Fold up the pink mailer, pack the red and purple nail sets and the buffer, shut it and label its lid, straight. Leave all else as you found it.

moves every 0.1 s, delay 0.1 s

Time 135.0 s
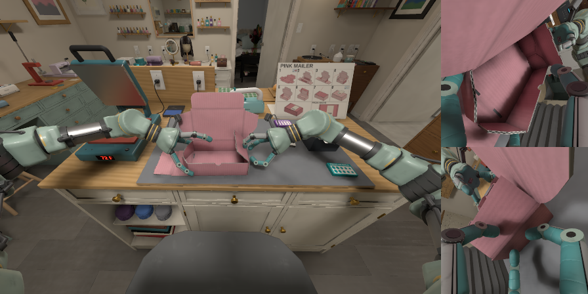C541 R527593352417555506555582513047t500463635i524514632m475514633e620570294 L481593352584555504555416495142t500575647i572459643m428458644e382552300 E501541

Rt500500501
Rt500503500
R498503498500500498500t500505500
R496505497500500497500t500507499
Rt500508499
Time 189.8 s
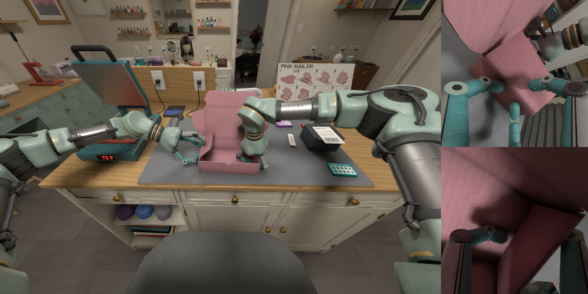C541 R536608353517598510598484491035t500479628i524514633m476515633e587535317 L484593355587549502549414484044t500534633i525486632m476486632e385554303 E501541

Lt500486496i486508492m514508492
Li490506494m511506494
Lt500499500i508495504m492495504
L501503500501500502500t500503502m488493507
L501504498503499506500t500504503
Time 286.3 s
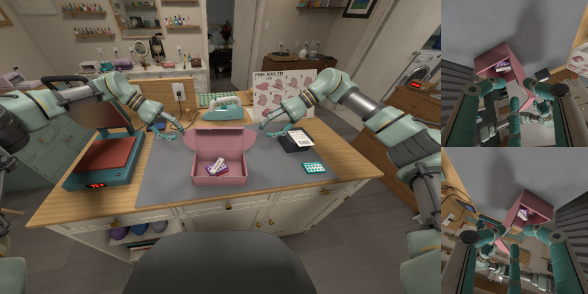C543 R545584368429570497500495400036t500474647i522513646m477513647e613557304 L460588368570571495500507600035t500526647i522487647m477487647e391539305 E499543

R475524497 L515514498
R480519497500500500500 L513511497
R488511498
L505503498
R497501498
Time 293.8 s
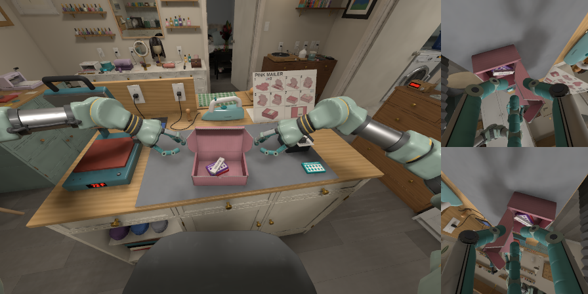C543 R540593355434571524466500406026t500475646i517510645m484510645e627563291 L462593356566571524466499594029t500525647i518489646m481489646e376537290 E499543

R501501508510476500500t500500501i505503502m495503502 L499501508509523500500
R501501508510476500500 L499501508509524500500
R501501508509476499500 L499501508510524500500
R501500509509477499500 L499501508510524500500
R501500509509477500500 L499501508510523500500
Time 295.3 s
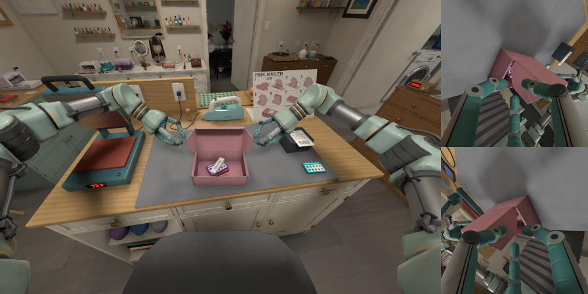C543 R541595363429570489542530414031t500477647i520512647m480512646e612561305 L461595364570570489543470585029t500523646i519489646m480489646e390546305 E499543

R499497500505496502500t500499500i501500500m499500500 L501497500505503498500t500502500i502499500m499499500
R498495502510493504500t500497500i503501500m497501500 L503494501510506496500t500504500i504498500m497498500
R497492503515490506500 L504492502515509494500
R496491503518489507500t500496500i503502500m497502500 L504490503518511493500t500504500i504498500m496498500
R496490503520488508500t500497500i503502500m497502500 L504490503520512492500
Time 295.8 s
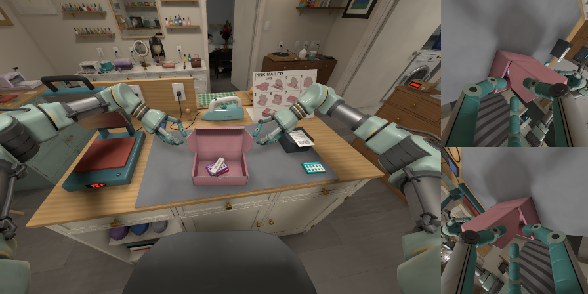C543 R541594364428568491546538420035t500474647i522512647m478512646e612562305 L461594364572569491546462580035t500526646i522487646m478487646e390547305 E499543

R496490504521487508500t500496500i503502500m496502500 L504490504521513491500t500504500i504498500m496498500
R496490504521487509500t500497500i503502500m497502500 L505490504521513491500i503498500
R496490505520487509500t500496500i503502500m497502500 L505490504521513492500t500504500i504498500m496498500e501508501
R496491504520487509500t500497500i503502500m497502500 L505490504520512492500t500503500i503498500m497498500e502507502
R496490504520487509500t500496500i504502500m497502500 L504490504520512492500t500504500i504498500m496498500
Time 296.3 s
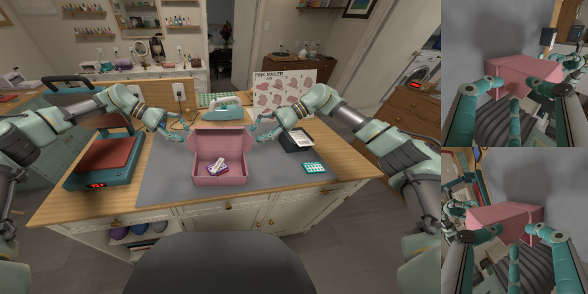C543 R539590366421562496553563443045t500469647i526515647m474515647e613564304 L463590367579561496553436556045t500531647i527485646m474485646e388550304 E499543

R496491504521487509500t500497500m497502500 L504491504520512491500t500503500i503498500m497498500
R495490504521488509500t500497500i503502500m497502500 L505490504521513491500t500504500i503498500m497498500
R495490505520488508500t500497500i503502500m496502500 L506490505521513491500t500503500i503498500m497498500
R492491504520488508500t500497500i503502500 L508491504520513492500t500503500i503498500m497498500
R485495503516489507500 L516495503517510493500i502499500
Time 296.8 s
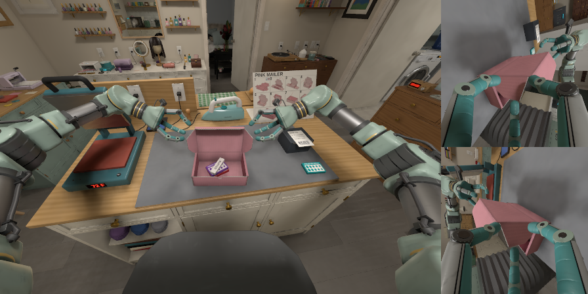C543 R537587369415553498551582474055t500464647i531518647m469518647e612567305 L465587369585552498551418526056t500536647i531482647m469482646e388554304 E499543

R477499501513492506500 L524499502513508495500
R473503500t500499500 L527503501
R474506499504498502500 L526507499
R479509498 L521509498
R485510496502500500500m499500500 L515510496502500500500
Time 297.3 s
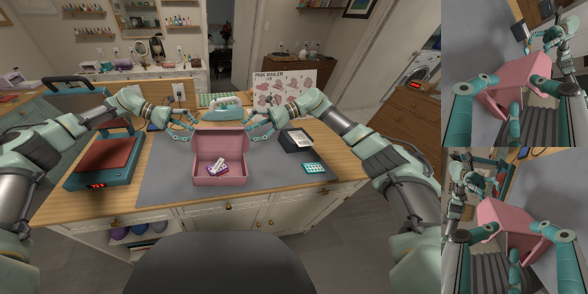C543 R529587370412547497547588493060t500462647i533519647m467519646e608570307 L474587370588547497547412506060t500538647i533481647m467481646e392558307 E499543

R491509491507500500500 L509509491507500500500
R495506485514500500500 L505506485514500500500
R498504480520500500500m499501500 L502503480520500500500
R499503476523500500500 L501502476523500500500
R499503475525500500500t500502500 L501503475525500500500
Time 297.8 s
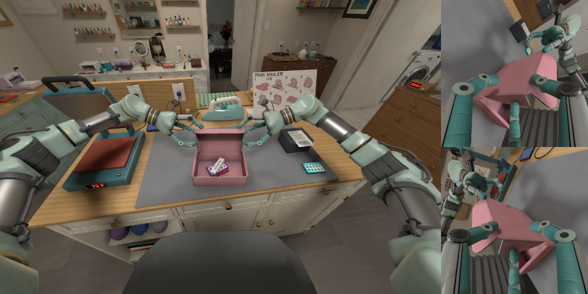C543 R525590367412547502547588505062t500460647i533519647m466519646e610575304 L477590367588547502547412495061t500539647i533481647m466481646e389561304 E499543

R500504475525500500500t500503500 L501504476526500500500e476508476
R500506476526500500500m501500501 L501506476526500500500m501501501
R500508476526500500500 L501507477526500500500t500498500
R500510477526500500500 L500509477525500500500
R499511477526500500500t500504499m501499500 L500510478526500500500
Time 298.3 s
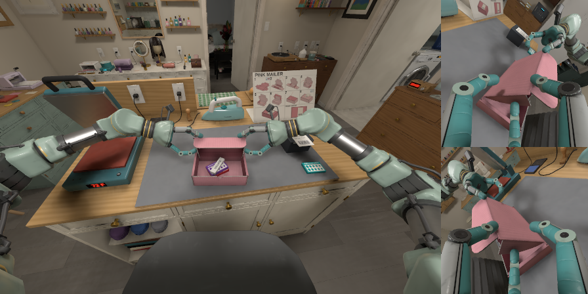C543 R525591359412544518547581535062t500460647i533519647m466520647e620580293 L477591359588543518547419465061t500539647i533481647m466481647e379564295 E499543

R499513478526500500500m501499500 L501512479526500500500
R499514479526500501500 L501513480526500500500t500497500m502500500
R500516481526500501500 L501515481526500500500
R500517482526500500500m502498500 L500516482525500500500
R500517484524500500500 L501516484524500500500m502501499
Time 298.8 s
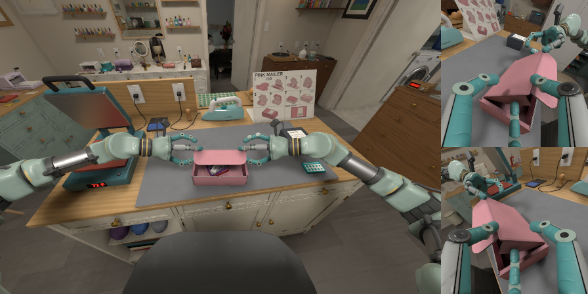C543 R525596351412534532547564561061t500461646i533519647m466520647e626587282 L477596351588534532547436439061t500539647i533481647m466481647e373570286 E499543

R500514486521500500500t500504500e505512480 L500514486521500500500
R500510490515501500500 L500509491515500500500t500497499
Rm502497499
hold
R500500499501500500500t500503499 L501499499t500498499
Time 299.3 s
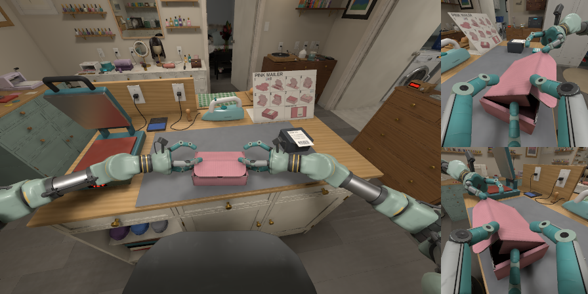C543 R525601346412525540547546575061t500462647i533519647m467520647e628591274 L477601346588525540547454424061t500538647i533481647m466480647e371578279 E499543

Rm501497499 Lm502502499
hold
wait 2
Rt500503499 Lm503502500
L502499499
Rm501498500 Lm503503500
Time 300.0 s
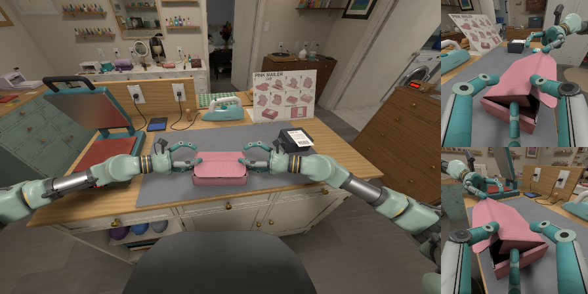C543 R525602346412524541547545575060t500462647i533519647m467519646e628591274 L477602346588524540547455424061t500538646i533481647m466480646e371578279 E499543

hold
hold
Lt500499500
R500498499499500500500 L501498499
R500494502494500500500 L501495500496500500500
R501489505488500500500t500503500 L500492502493499500500
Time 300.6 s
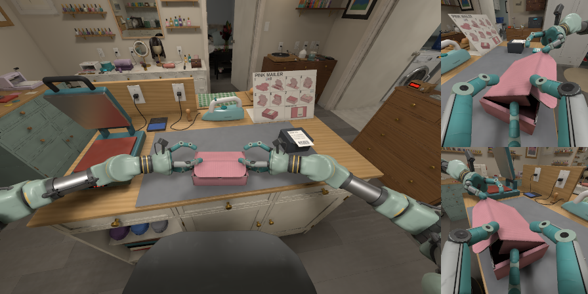C543 R525602346412525541547546575060t500462646i533519647m467519646e628591274 L478602346588524540547455424060t500538646i533481647m467480647e371578279 E499543

R503483509482500500500m500498501 L499490504490500500500
R505480511478500500500 L499489505488500500500
R508478512476500500500t500501500 L498488505487500499500t500499501m502503500
R513478513475500500500t500498500 L497487506486500499500m501503500
R525478513477500500500m502498499 L496487506486500500500
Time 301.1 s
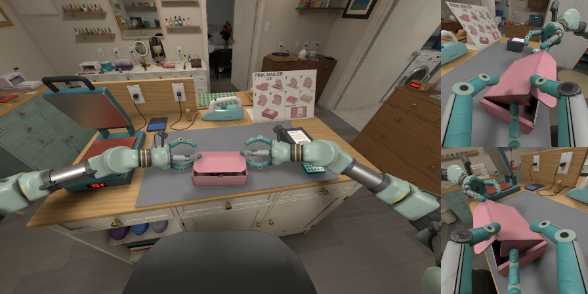C543 R527596349412534534547562562059t500464646i533519647m466519647e628586280 L477598348588529537547445431060t500538647i533481647m467481647e371573282 E499543

R535478512478500500500t500498500m501500499 L495486507485500500500
R536479508479503498500m500501499 L494486508485500500500t500499499m501501499
R530480503479506497500t500499500m499502500 L492486507485500500500m500501499
R518482499479509495500 L485486507487500500500
R510484497479510493500 L478487506487500500500m499500500
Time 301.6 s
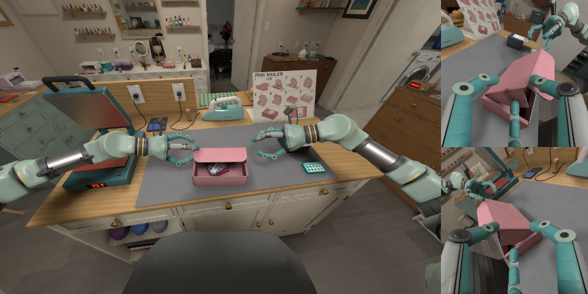C543 R538589354413544523549578539060t500462646i533519647m467518646e629577283 L475594351588536530547432444058t500538647i533481647m469482646e372569284 E499543

R504484496479511492500 L474488505488499500500t500501500m499499501e496489497
R501485495479512491500i501500500 L473488503488499500500e496488497
R500485495479512491500 L475490500488497501500
R500485495479512491500 L478492496487496503500t500499500i499501500m502500500
R501485495479512492500 L482494492487495504500m501500500
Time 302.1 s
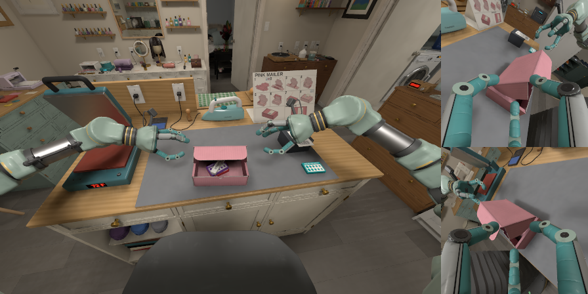C543 R541583352422559521561579506061t500462646i533519647m467519647e629567286 L465590353588541524548423457060t500538646i533481647m467482647e370564283 E499543

R501485495479512492500 L485495490488495504500m501500500
R500486495479512492500 L488497488488495505500t500499500
R499486495480512491500 L489498487488494505500i499500500m501501500
R497486496480513491500 L490498487487494505500t500496500i494503499m506503499
R495487496481514491500 L491499487487493505500t500499500i499500500m501500500
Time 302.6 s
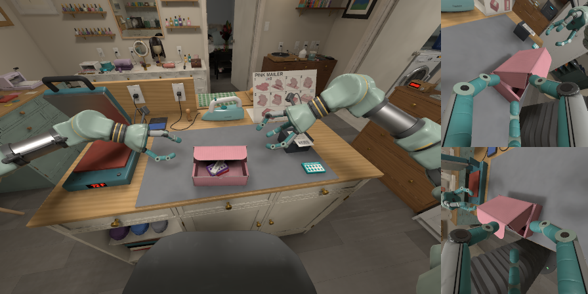C543 R542578351432572513568569473061t500462646i534519647m467519647e626559292 L459588350583550522555420475057t500537646i532482647m468482647e367558280 E499543

R492488496482515491500 L491498487487493505500t500496499i495503499m505503499
R489489496483516490500t500499500i500501500 L492498486488493506500t500500501i501500500m499499500
R485490496484517490500 L491498486488494506500t500500501
R482491497486518489500 L491498486488494506500i501499500m499499500
R478493498488519489500 L491498487488493505500i500500501
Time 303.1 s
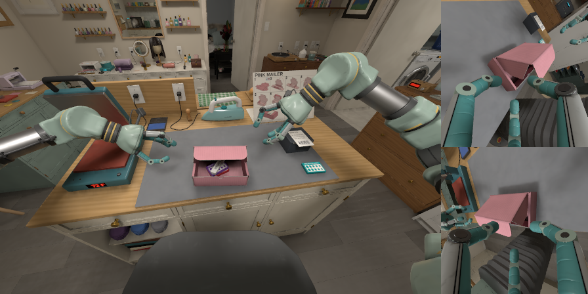C543 R539574349444583506566549443061t500461646i533519647m467519647e619550300 L455589344577560520562422495051t500534647i529484646m471483646e366554277 E499543

R475494498490520489500 L492498487487493505500t500498499
R472496498491520488500 L492499486487493505500t500499499
R470497498492520488500 L492498487487494506500t500498499
R468497499493521487500 L491499486488494506500i499500499m501501500
R467497499494521487500 L491498487488494506500t500501500m499500500
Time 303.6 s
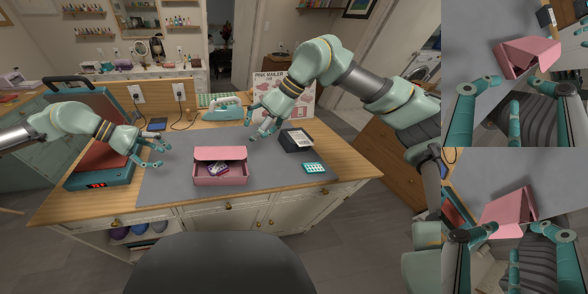C543 R529573349460591506553529421062t500461646i533520647m467519647e608542309 L451589339571569515567427514051t500533646i529483647m471483646e365550275 E499543

R466498499494521487500 L492498486488493505500t500497499i494503498m504503499
R467498499494521487500 L492498487488493505500t500499500i499501500m502501500
R467498499494521487500 L492499486487493505500t500495499i494504499m507504499
R467498499494521487500 L492499487487494505500t500499501i501500501m500500501
R467498499494521487500 L492498487488494505500t500497500i495503499m505503499
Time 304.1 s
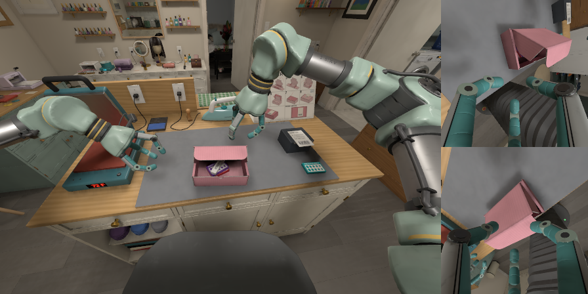C543 R516573349479598506531513406062t500461646i533520647m467519647e590533317 L447589334564576509570437532044t500531646i526485646m474485646e365548274 E499543

R467498499494521488500 L493498488489494505500t500501501i502499501m498499501
R470498499495519489500 L494498489490495505500e501491501
R475499499496517490500 L495498490491495504500
R484499499497511493500 L497498493494497503500
hold
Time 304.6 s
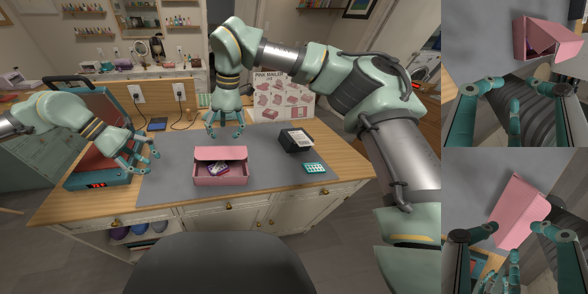C543 R504572349497600501505501400062t500461646i533520647m467519647e569526321 L444589330559581502571447547043t500530647i525485646m474485647e365545274 E499543

hold
hold
hold
hold
hold
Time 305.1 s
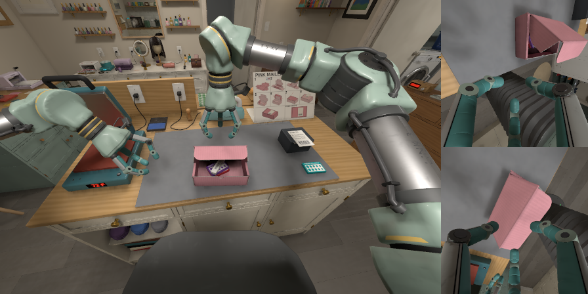C543 R501572350500600500500500400062t500461646i533520647m467519647e565525321 L443589329557582500571450550044t500530647i526485647m474485647e365544274 E499543

hold
R502499499
hold
hold
R502506495t500496500i504502500m496503500
R502515490
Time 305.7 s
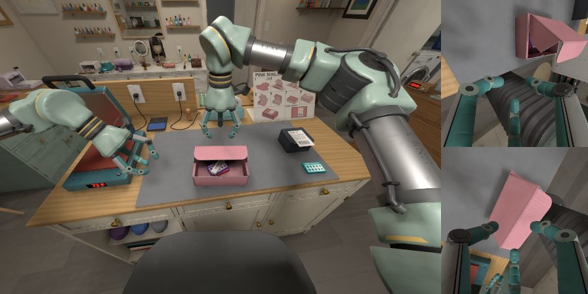C543 R502572350500600500500500400062t500461646i533520647m467519647e565525321 L443589329557582500571450550044t500530647i526485647m474485647e365544274 E499543

R502528485500499500500t500489500i510505500m490506500
R503536482
R502538482
R502536485500499501500
R501532488i502501500m498501500
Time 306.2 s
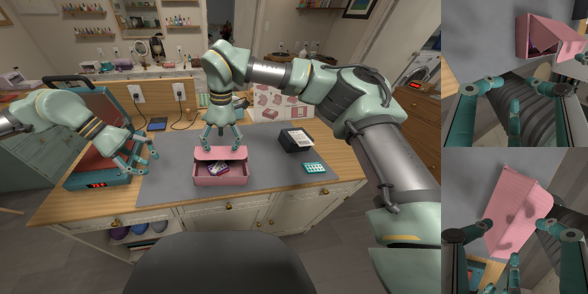C543 R502583345500600500501500400083t500450646i543525647m457525647e568532323 L443589329558582500571450550044t500530647i526485647m474485647e365544274 E499543

R501530490501500500500t500498500i502502500m498501500
R501529492502500500500m498501500
R502528494503500500500t500499500m499500500
R502526495506500501500i501500500
R501525496510500501500t500504500i497498500m504497500
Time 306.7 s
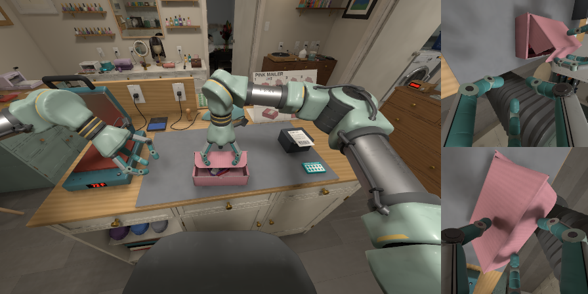C543 R502596341500600501501501400088t500448646i545527647m455526646e570541324 L443589329558582500571450549044t500530647i526485647m474485647e365544274 E499543

R501521497516500500500t500505500i495496500m506496500
R501519498520500500500t500512499i486491498m515491498
R501518497522500500500t500505500i493495499m507495499
R501518496521500501500t500507500i493495499m507495499
R501515494516500501500t500504500
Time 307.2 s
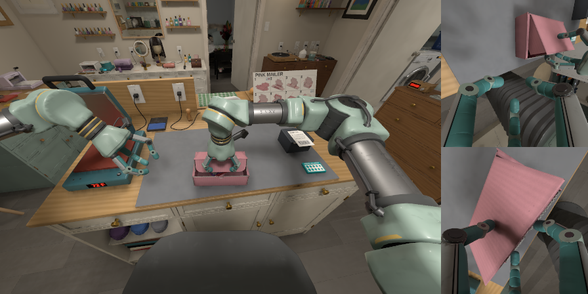C543 R502605341500597522501522403071t500455646i537522646m464522646e572546325 L443589329558582501571450549044t500530647i526485647m474485647e365544274 E499543

R501511493t500507500i494496500m506495500
R501507494504500500500
hold
Ri497497499
hold
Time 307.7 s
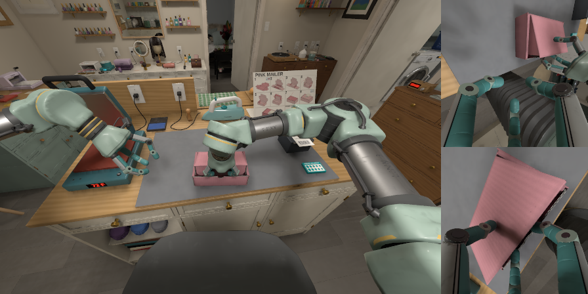C543 R502609340499593536501536407063t500457647i532520646m468520646e572548325 L443589329557582500571450550044t500530647i526485647m474485647e365544274 E499543

hold
R501500499494500500500i500498500m501498499
R501501499488500500500t500503499i503500500m497500500
R502502498481500499500t500499500i506502501m494502501
R502503496478500499500i507503501m493503501
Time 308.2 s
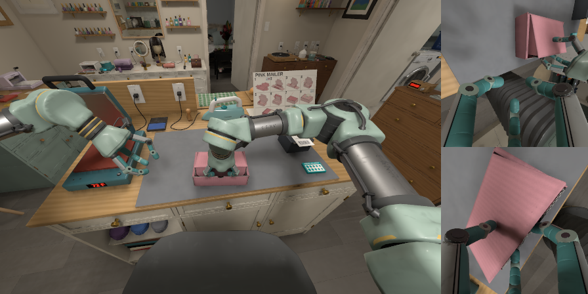C543 R502609339499595530501530405064t500456646i533520646m468520646e572548325 L443589329557582500571450549044t500530647i526485647m474485647e365544274 E499543

R501505495478500500500t500496500i509503500m491503500
R501507494480500500500
R501508494484500500500t500496500i504502500m496502500
R501507496488500500500i501501500m499501500
R501505497
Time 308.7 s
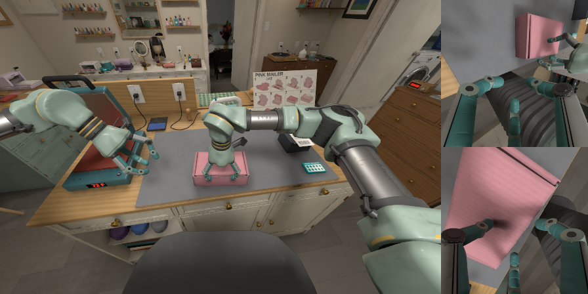C543 R502612337500600505501505400081t500451646i542524646m458524646e572552325 L443589329557582500571450550044t500530647i526485647m474485647e365544274 E499543

hold
Rt500501501
hold
R501502498t500502501 L501499499
hold
Rt500503500
hold
R501499498t500503500
R501494497t500503500
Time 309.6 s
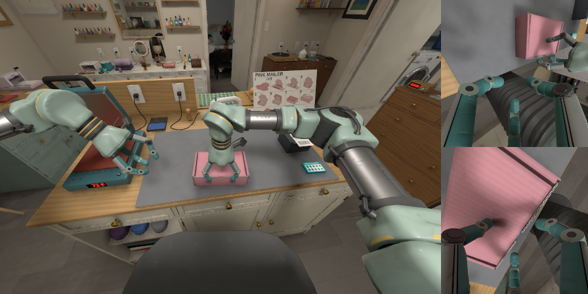C543 R502612337500600502501502400082t500450647i542524646m458524647e572553325 L443589329557582500571450549044t500530647i526485647m474485647e365544274 E499543

R503487497i497498500m503498500
R507479496498501500500t500506499i492495499m508495499
R512472495499503500500t500510499i486492498m514492498
R517468493499505500500t500501500i501501500m499501500
R525470490500507500500t500499501i503502501m497502501e523486494
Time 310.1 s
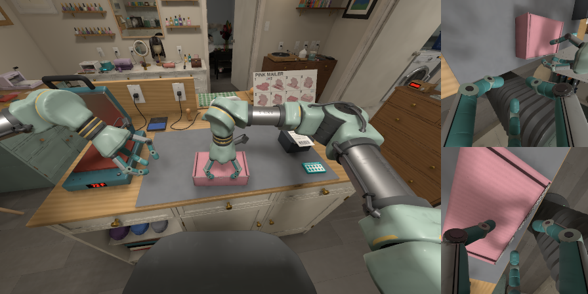C543 R504608336500600500500500400066t500457646i535520646m465520646e573549324 L443589329558582500571450550044t500530647i526485647m474485647e365544274 E499543

R534476487500509500500e530493492
R541482484500511500500t500502500i500500501m500500501e538497489
R544486483500512500500t500502500i499499500m501499500
R546487482500513500500t500503499i496498499m504498499
R546488481500513500500t500512497i485491496m515491496
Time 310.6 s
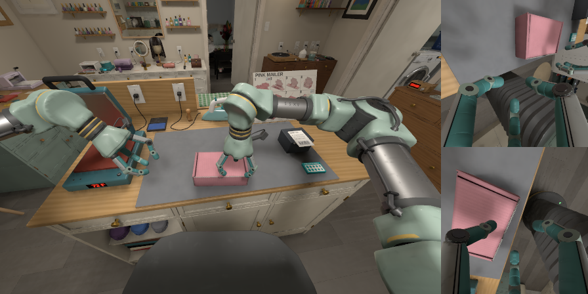C543 R516599331500600500488500401069t500458647i537521647m463521647e586546321 L443589329558582500571450549044t500530647i526485647m474485647e365544274 E499543

R546487481500513500500t500502500i498499500m501499500
R545487482499513500500t500511498i488493497m512493497
R546488482499513500500t500500502i502501502m498501502
R546488482500513499500t500504499i494496499m507496499
R546488482500513499500t500500501i502501502m498501502
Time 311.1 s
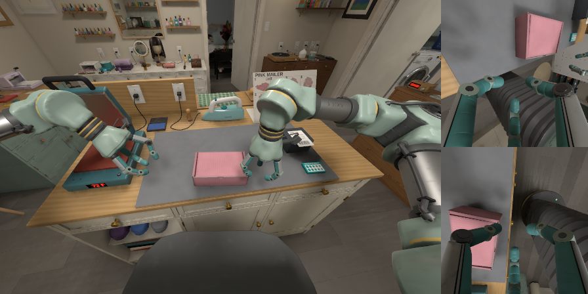C543 R534594324499600500470500405046t500468645i526515645m474515645e603545312 L443589329558582500571450549044t500530647i526485647m474485647e365544274 E499543

R546488482500513499500t500505499i494497499m506497499
R546487482500513500500t500501501i500500501m499500501
R546487482500513500500t500504499i494497498m506497498
R545488482499513500500t500511496i486492494m515492494
R544488482499512500500t500501500i499499500m502499500
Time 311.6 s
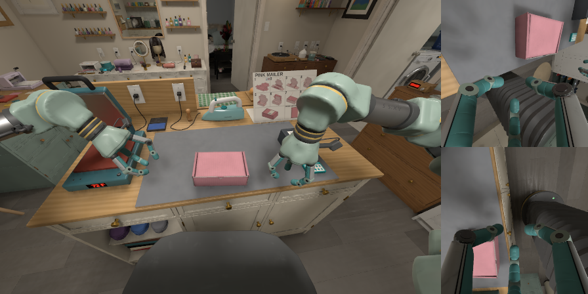C543 R553589317500600500453500412041t500470646i524514646m476514646e620543299 L443589329558582500571450550044t500530647i526485647m474485647e365544274 E499543

R541489483500511500500t500507498i492495497m508495497
R537490485500510500500t500497503i507504504m493504504
R531491487500509500500t500501501i499500501m501499501
R524493490500507500500t500505499i493496498m507496498
R517494493500505499500t500499501i503502502m497502502
